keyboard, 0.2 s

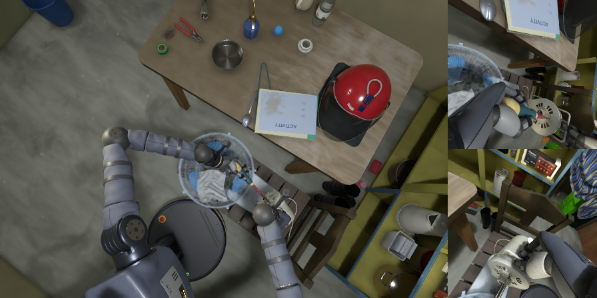R 212 1010 -119, -2 97 25, 76 18 -62, 0, tips 17 44 123, 22 52 126, 5 48 122, -11 46 120, -26 50 109. L 81 1025 13, 63 20 -75, -35 -79 -50, 14, tips 23 -29 123, 24 -60 125, 6 -56 123, -10 -43 56, -22 -41 51. Camera 1897, -1 99 13, 100 1 0

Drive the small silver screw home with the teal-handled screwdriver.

L> a1 s1 k15 q4 j16 x14 thumb 0 1 1 index 0 -1 1
